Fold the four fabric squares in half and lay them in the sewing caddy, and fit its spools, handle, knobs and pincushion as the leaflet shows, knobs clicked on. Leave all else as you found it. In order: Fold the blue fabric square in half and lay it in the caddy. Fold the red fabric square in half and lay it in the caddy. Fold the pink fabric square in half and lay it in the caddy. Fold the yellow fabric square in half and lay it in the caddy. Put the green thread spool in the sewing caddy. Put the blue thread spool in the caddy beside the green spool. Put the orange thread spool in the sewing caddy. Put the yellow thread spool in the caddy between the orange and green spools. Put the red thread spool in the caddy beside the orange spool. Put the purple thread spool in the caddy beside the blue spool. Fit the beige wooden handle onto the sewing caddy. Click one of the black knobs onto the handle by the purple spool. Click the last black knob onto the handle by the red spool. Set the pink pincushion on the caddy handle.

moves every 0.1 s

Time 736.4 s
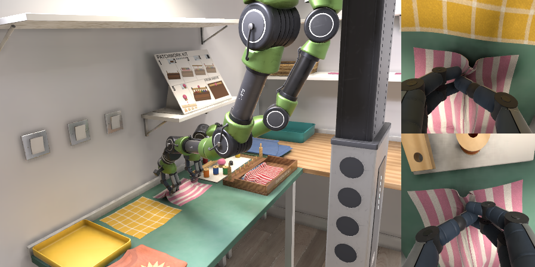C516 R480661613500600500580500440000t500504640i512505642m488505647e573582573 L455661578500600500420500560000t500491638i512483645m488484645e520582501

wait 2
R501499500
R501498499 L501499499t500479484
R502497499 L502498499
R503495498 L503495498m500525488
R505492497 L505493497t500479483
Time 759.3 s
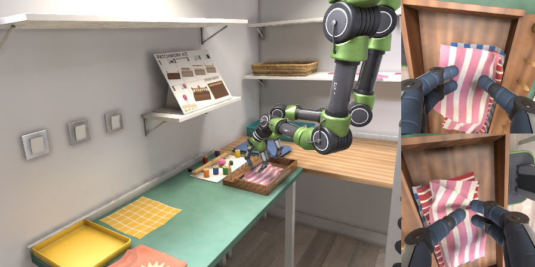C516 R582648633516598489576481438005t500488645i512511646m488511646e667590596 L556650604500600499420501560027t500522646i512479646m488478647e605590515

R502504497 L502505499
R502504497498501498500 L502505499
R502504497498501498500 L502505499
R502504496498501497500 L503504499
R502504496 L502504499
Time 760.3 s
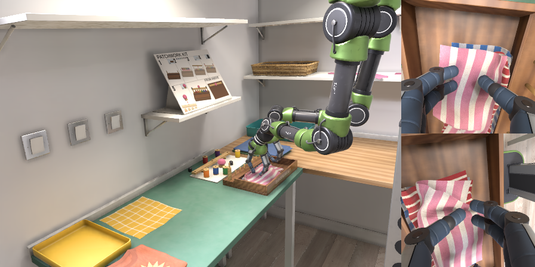C516 R583652631523596483573472438006t500488645i512511646m488511646e664590597 L557655604500600500420501560027t500522646i512479646m488478647e606590515

R502504496498500498500 L502505499
R502504496498500497500 L502504499
R502504496498501497500 L502504499
R502503496 L502504499
R502503497499501498500 L502504499
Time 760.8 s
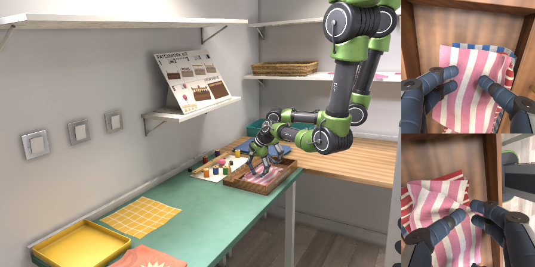C516 R584653629526595480572467438006t500488645i512511646m488511646e662589597 L558657604500600500420501560027t500522646i512479646m488478647e606590515

R502502497 L502503499
R502501498499500498500 L501502499
L501501499
R501500499
hold
hold
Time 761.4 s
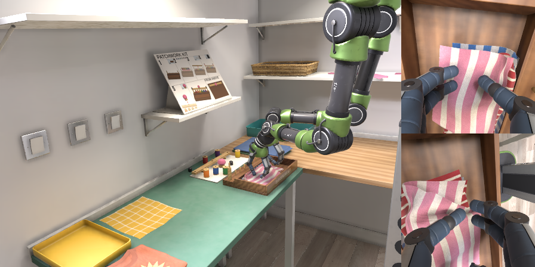C516 R585654629528594479571465439006t500488645i512511646m488511646e662589597 L558658603500600500420501560027t500522646i512479646m488478647e606590514

hold
L501500499
L501502499
L500503499
L500504500
L500504500
L501504500
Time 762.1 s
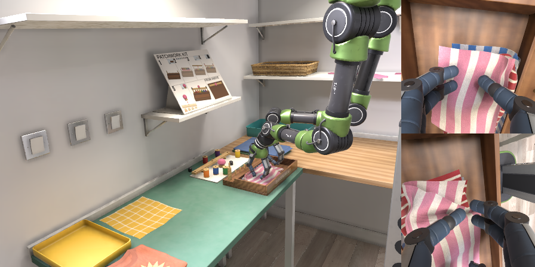C516 R585654629528594479571465439006t500488645i512511646m488511646e662589597 L558659603500600500420501560027t500522646i512479646m488478647e606590515

L501504499
L501504499
L501504499
L501504499
L500504500
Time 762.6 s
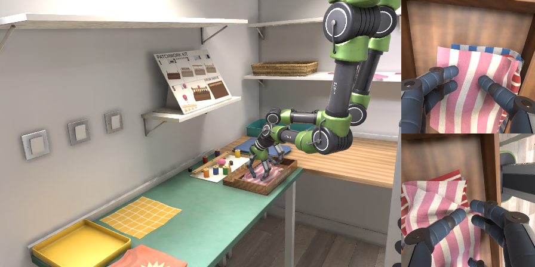C516 R585654629528594479571465439006t500488645i512511646m488511646e662589597 L558661603500600500420501560027t500522646i512479646m488478647e606590515

L500504500
L500504500
L501504499
L501504499
L501504499
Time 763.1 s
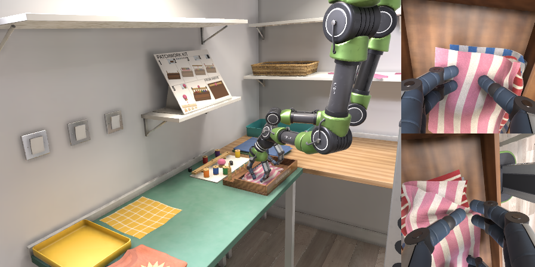C516 R585654629528594479571465439006t500488645i512511646m488511646e662589597 L558663603500600500420501560027t500522646i512479646m488478647e606590515

L501504499
L501504499t500500499
L501505499
L500499499
hold
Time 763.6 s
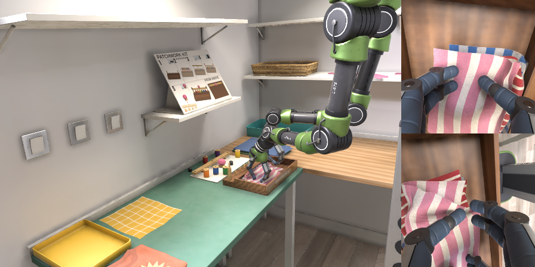C516 R585654629528594479571465439006t500488645i512511646m488511646e662589597 L558663604500600500420500560026t500522645i512479646m488479646e605590516

L500499499
hold
Lt500500501
hold
Lm500501500
R501501499
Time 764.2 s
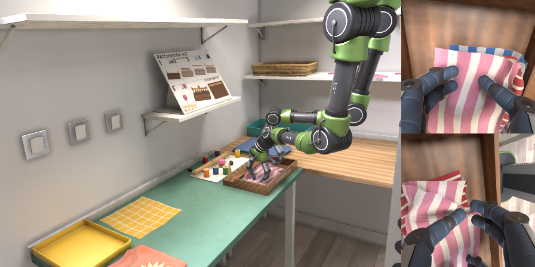C516 R585654629528594479571465439006t500488645i512511646m488511646e662589597 L558663603500600500420500560027t500522646i512479646m488479647e605590515

R500503499 L500500499
R501505499
R500505500
R501505500
R500505500
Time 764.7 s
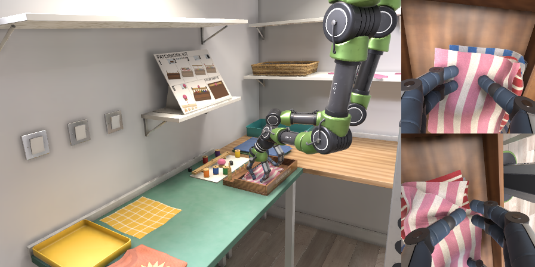C516 R585656629528594479571465439006t500488645i512511646m488511646e661589598 L558663603500600500420500560026t500522646i512479646m488479647e605590515

R501506499
R500506499
R501506499
R501505499 Lt500500499
R501505499 Lm500499500
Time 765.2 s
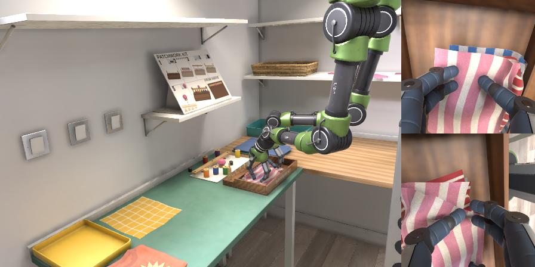C516 R585658629528594479571465439006t500488645i512511646m488511646e661589598 L558663603500600500420500560026t500522646i512479646m488479647e605590515

R501505500
R500506500
R500506500
R500506499
R501505499 Lt500500501
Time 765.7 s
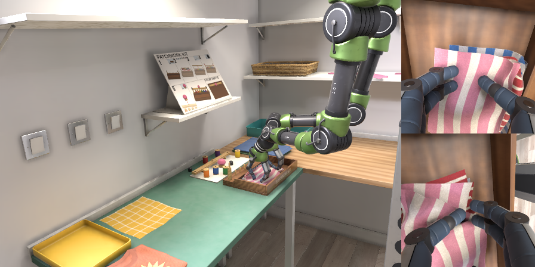C516 R585661629528594479571465439006t500488645i512511646m488511646e661589598 L558663603500600500420501560026t500522645i512479646m488479647e605590515

R501505499
R501505499
R501506499
R501506499
R501499499t500498501
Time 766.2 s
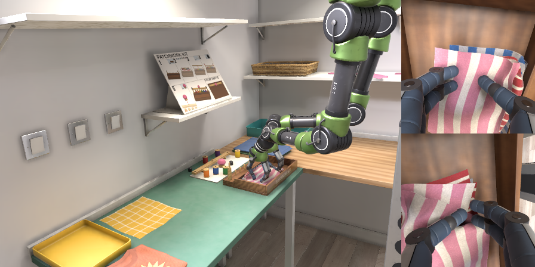C516 R584663629528594480571466438003t500490644i512511646m488511646e660589598 L558663603500600500420500560026t500522646i512479646m488479647e605590515

hold
Rt500496502
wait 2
Rt500497501 Lm500501500
hold
Rt500497501 Lt500500499
hold
L500501500
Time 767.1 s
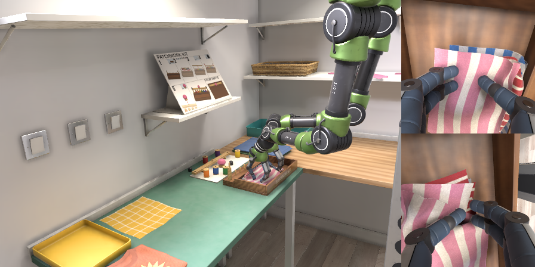C516 R585662629528594479571465439006t500488645i512511646m488511646e661589598 L558663603500600500420501560026t500522645i512479646m488479646e605590515

Rt500497501
Lm500499500
hold
Lt500501501
L501500499
Lt500499500i500502500m500502500
R501500500t500496501 Lt500494498i500505499m500505499
R502500501 Lt500492497i500507498m500507498
R504500502 Lt500495499i500505499m500505499
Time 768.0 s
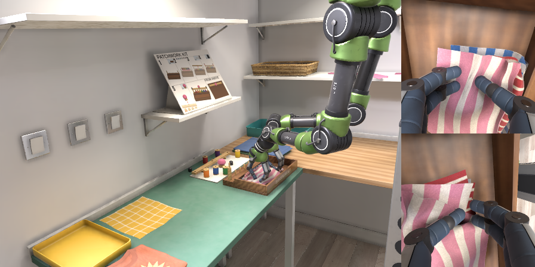C516 R585662629528594479571465439006t500487645i512511646m488511646e661589598 L558663603500600500420501560018t500518644i512482646m488482646e605590515

R505501503t500497502 Lt500499500i500502500m500502500
R506501504 Lt500501501
R507501504 Li500499501
R508501505 Lt500502501m500499501
R508501505
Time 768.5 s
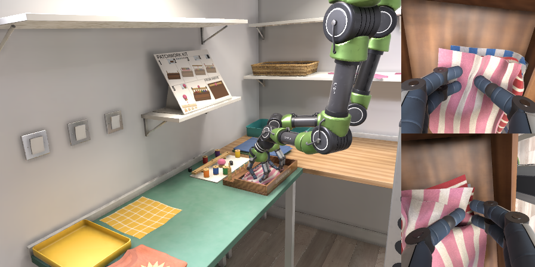C516 R587662631528594479571466439006t500487646i512511646m488511646e662589598 L558663603500600500420501560016t500517644i512484646m488484646e605590515

R508501505t500497501
R508501504 Lt500501501
R508501504 Li500499500
R508500504
R508501504
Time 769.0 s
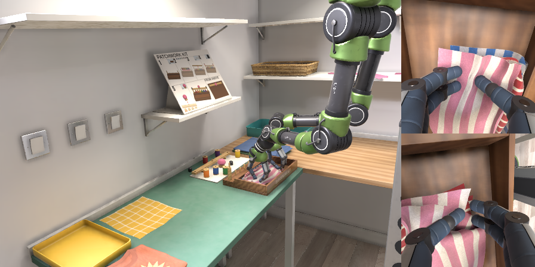C516 R589662633528594479571466439007t500487646i512511646m488511646e664590597 L558663603500600500420500560017t500518645i512483646m488484646e605590515

R508501504t500498500
R507501504
R507501504
R505500504
R504500503
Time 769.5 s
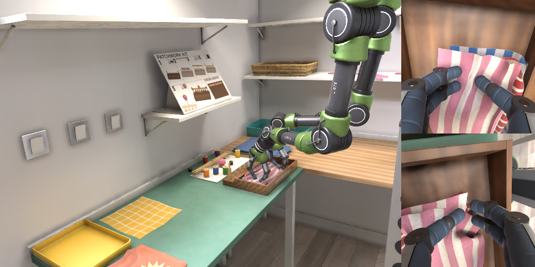C516 R591662634528594479571465439006t500487645i512511646m488511646e665590597 L558663603500600500420500560017t500518645i512483646m488484646e605590515

hold
hold
hold
R500497499
R499494499
R497488499500500499500
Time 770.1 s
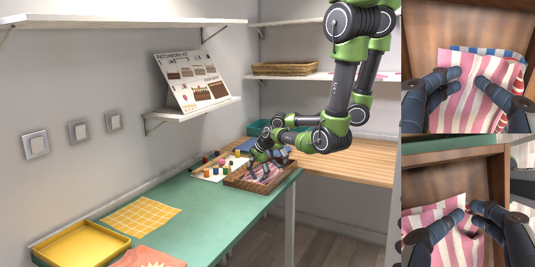C516 R592662634528594479571465439007t500486646i512511646m488511646e665590597 L558663603500600500420500560017t500518645i512483646m488484646e605590515

R495482498499500499500t500501500
R494478498499500498500
R494478497
R495481498499500499500
R497486498499500499500t500501500
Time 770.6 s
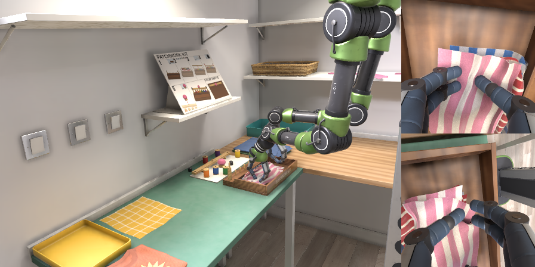C516 R590654634530593478570464439007t500487646i512511646m488511646e663589598 L558663603500600500420501560017t500518645i512483646m488484646e605590515

R498491499
hold
hold
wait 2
R501500497499500499500
R503502494
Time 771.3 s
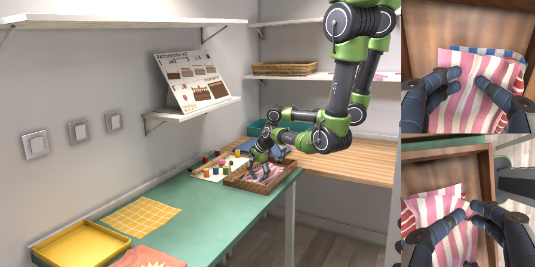C516 R589652634530593478570462439006t500488646i512511646m488511646e662589598 L558663603500600500420500560017t500518645i512483646m488484646e605590515

R505505489498500497500
R506509486498501497500
R506513484497501496500
R506516485
R505517489498500498500
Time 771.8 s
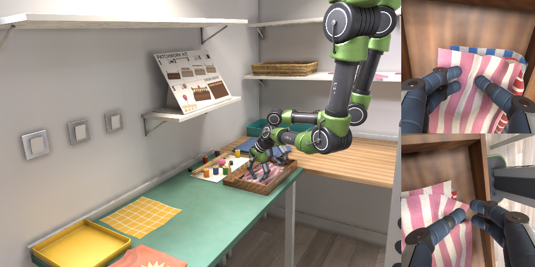C516 R591656629534591474568458440006t500488646i512511646m488511646e663589598 L558663603500600500420500560017t500518645i512483646m488484646e605590515

R504516493
R502514497
R501510499
R500506499
hold
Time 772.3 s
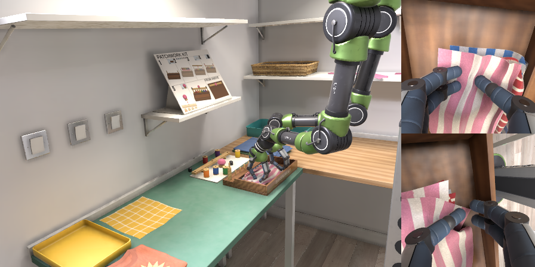C516 R592661627535590473567456441006t500488646i512511646m488511646e663589598 L558663603500600500420500560017t500518645i512483646m488484646e605590515

R500501499500500500500
hold
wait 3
R501500500
R501501500
hold
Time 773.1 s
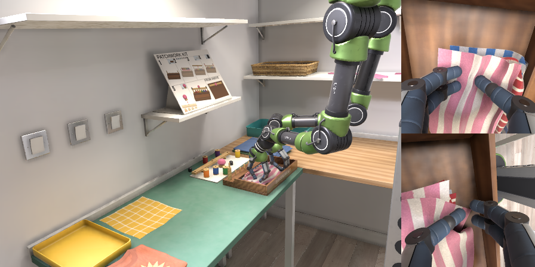C516 R592662627535590473567456441006t500488646i512511646m488511646e662589598 L558663603500600500420500560017t500518645i512483646m488484646e605590515

R500502499
R500502499
R500502499
R501502499
R501502499t500499500
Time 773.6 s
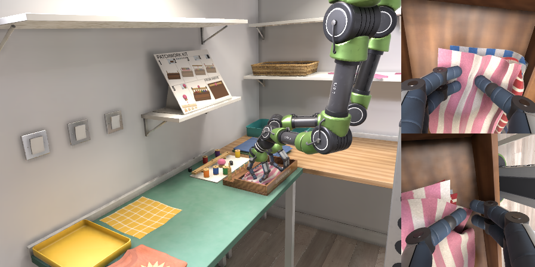C516 R592663627535590473567456441004t500489645i512511646m488511646e662589598 L558663603500600500420500560017t500518645i512483646m488484646e605590515

R501502499t500498500
R501503499
Rt500497501
R501499499t500496501i500501500
Rt500495502
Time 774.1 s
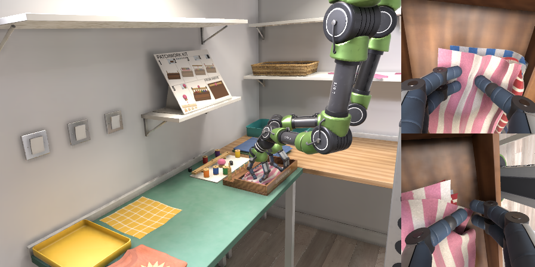C516 R592663627535590473567456441003t500490644i512511646m488511646e662589598 L558663603500600500420500560017t500518645i512483646m488484646e605590515

Rt500495502
Rt500495502
Ri500502501
hold
R501500500
R502500501t500495502
R503501502
R504501504
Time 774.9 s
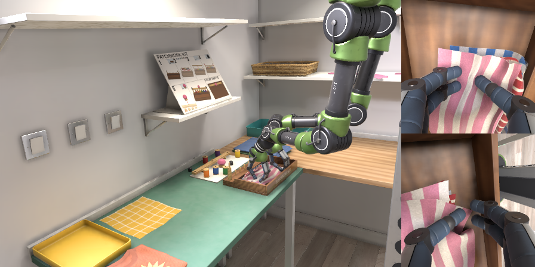C516 R592663627535590473568456441006t500488645i512511647m488511646e662589598 L558663603500600500420500560017t500518645i512483646m488484646e605590515

R505501505i500502500
R506501506
R506501506
R507501506
R506501506
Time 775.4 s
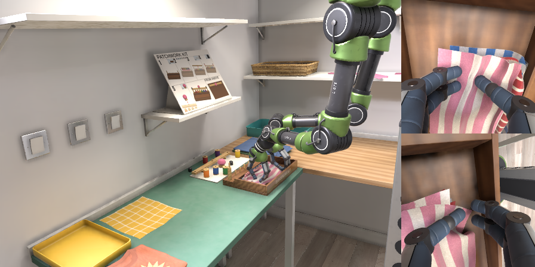C516 R593663630535590473568456441007t500488645i512512647m488511646e663589598 L558663603500600500420500560017t500518645i512483646m488484646e605590515

R506501506
R506501506i500500501
R506501506i500499500
R505501505
R503501506
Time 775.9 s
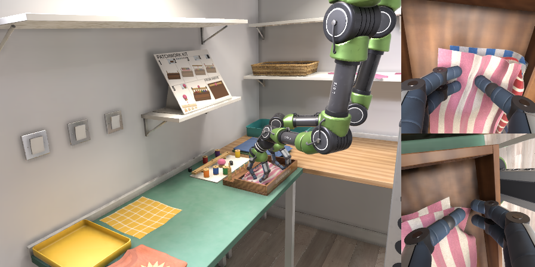C516 R595663632535590473568456441007t500487646i512512647m488511646e663589598 L558663603500600500420500560017t500518645i512483646m488484646e605590515

R502501506
R501501507
R500500506
R500500505
R500501503
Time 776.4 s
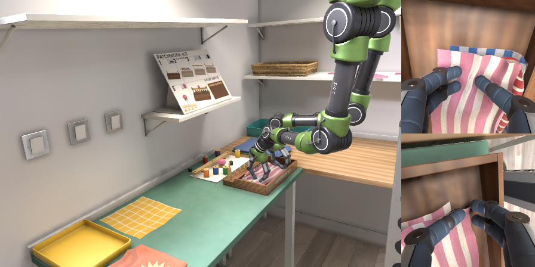C516 R595662635535590473568456441007t500487646i512512647m488511646e663589599 L558663603500600500420500560017t500518645i512483646m488484646e605590515

R500501502
hold
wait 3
R500498500
R500495500501500501500
R498491500502500502500
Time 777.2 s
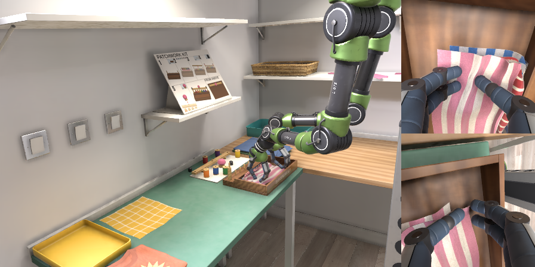C516 R595662635535590473568456441008t500487646i512512647m488511646e662589599 L558663603500600500420500560017t500518645i512483646m488484646e605590515

R497486499503500503500t500498501
R495481499503500503500t500502499
R495477498503500504500t500503499
R495478498503500504500t500504499
R495480499503500504500
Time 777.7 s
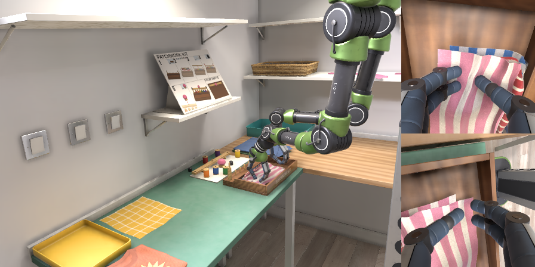C516 R593655635530593477570462439008t500486646i512512647m488511646e665590598 L558663603500600500420500560017t500518645i512483646m488484646e605590515

R496484499
R497488499502500502500
hold
hold
hold
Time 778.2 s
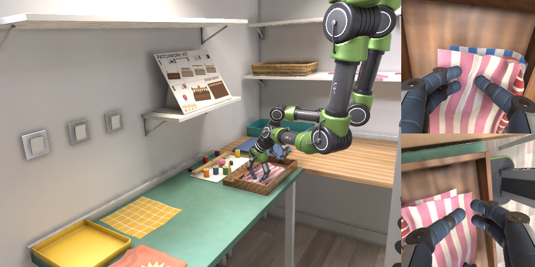C516 R591651635528594480571466438006t500488646i512512647m488511646e666590597 L558663603500600500420501560017t500518645i512483646m488484646e605590515

hold
R500497499500499501500t500496500i500503500m500504501 L501496499
R499494499501499502500t500488500i500512500m500512501 L501492499
R498489497502498504500t500483500i500516500m500517500 L500484499
R497485496503498506500 L500478499
R496481494504498508500i500508500 L500471498t500504500i500496500m500495500
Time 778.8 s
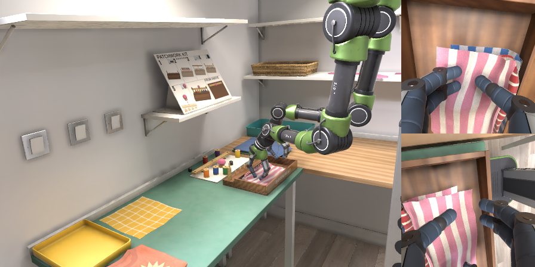C516 R591648635525595482573469439034t500473646i512525647m488525647e667590596 L558659603500600500420500560018t500518645i512483646m488483646e606590515

R494479492505498509500 L501467497501499500500
R493478491506497509500 L500465494m500496500
R491479489506497509500 L498465491
R490479489506498508500 L496466486
R490480487506498508500 L495468482
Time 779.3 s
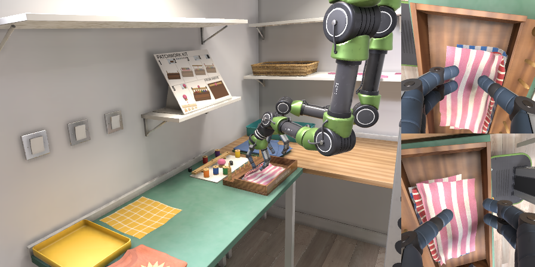C516 R587640631513599490578483440041t500470646i512528647m488529646e673591593 L557646601500600501420500560026t500522645i512479646m488479646e607590511

R489481486506499508500 L494469477
R489482485506499508500 L493470474
R490484486505499507500 L493473473
R490487487504499507500 L493477475
R492490490503499505500 L494483479
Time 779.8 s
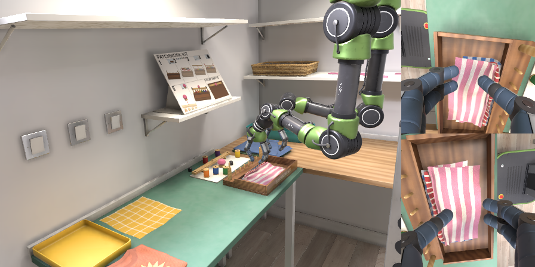C516 R583634627504600497580495440041t500470646i512528647m488529646e676591592 L554635592500600501420500560026t500522645i512479646m488479646e609591506

R494494492502500504500 L496489484
L498493491
R499498497
hold
hold
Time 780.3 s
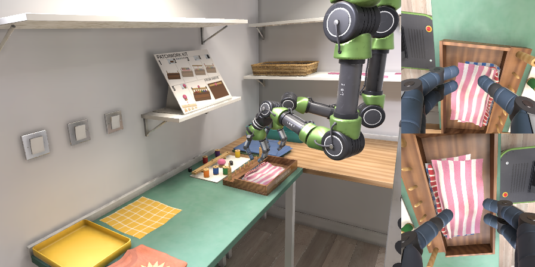C516 R580632624500600500580500440041t500470646i512528647m488529646e677591591 L553632587500600500420500560026t500522645i512479646m488479646e610591504

hold
hold
L501500499
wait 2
B500502500
B502507500
B504515500
B506523500
